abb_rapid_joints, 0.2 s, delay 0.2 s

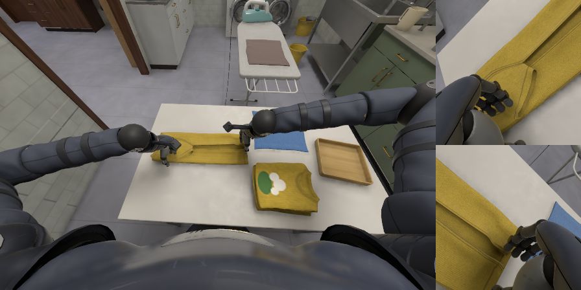R joints 92 38 -115 119 53 -66 91, 455 -112 67, -22 0 -98, 98 5 -22, 50, tips 15 15 124, 21 79 125, 4 79 126, -13 80 122, -28 82 109. L joints 57 61 -78 133 45 -77 65, 396 192 70, -22 2 -97, -96 14 22, 50, tips 15 -14 124, 21 -79 125, 4 -80 125, -13 -80 122, -28 -82 110. Torso joints 694. Base. Head 0 57. Camera 120 0 592, 54 0 -84, 0 -100 0
T_ROB_R: MoveAbsJ [91.9,38.4,-114.7,119.4,52.8,-66.2,90.6], vmax, fine, tool0;
T_ROB_R: g_MoveTo 49.6;
T_ROB_R: Set_thumb [14.8,14.6,124.4];
T_ROB_R: Set_index [21.1,79.4,125.4];
T_ROB_R: Set_middle [3.8,78.9,125.5];
T_ROB_R: Set_ring [-12.5,79.9,121.7];
T_ROB_R: Set_little [-27.8,81.8,109.2];
T_ROB_L: MoveAbsJ [57.2,61.0,-78.2,133.0,45.5,-76.7,65.5], vmax, fine, tool0;
T_ROB_L: g_MoveTo 50.3;
T_ROB_L: Set_thumb [15.3,-14.2,124.1];
T_ROB_L: Set_index [21.0,-79.4,125.2];
T_ROB_L: Set_middle [3.7,-79.6,125.2];
T_ROB_L: Set_ring [-12.8,-80.0,121.5];
T_ROB_L: Set_little [-27.7,-81.7,109.7];
Set_torso [694.0];
Set_base [0.0,0.0,0.0];
Set_head [0.0,57.2];

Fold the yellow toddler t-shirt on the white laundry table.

T_ROB_R: MoveAbsJ [92.3,41.2,-115.3,122.0,50.0,-61.4,84.1], vmax, fine, tool0;
T_ROB_R: g_MoveTo 49.2;
T_ROB_R: Set_thumb [15.0,14.5,124.4];
T_ROB_R: Set_index [21.1,79.2,125.4];
T_ROB_R: Set_middle [3.8,79.0,125.5];
T_ROB_R: Set_ring [-12.5,79.7,121.7];
T_ROB_R: Set_little [-27.7,81.7,109.2];
T_ROB_L: MoveAbsJ [59.1,57.1,-77.6,128.2,48.0,-72.4,56.5], vmax, fine, tool0;
T_ROB_L: g_MoveTo 48.4;
T_ROB_L: Set_thumb [15.3,-15.7,124.1];
T_ROB_L: Set_index [20.9,-79.1,125.2];
T_ROB_L: Set_middle [3.8,-79.2,125.2];
T_ROB_L: Set_ring [-12.7,-79.8,121.6];
T_ROB_L: Set_little [-27.7,-81.4,109.6];
Set_base [0.1,0.0,0.0];
Set_head [-0.1,57.2];
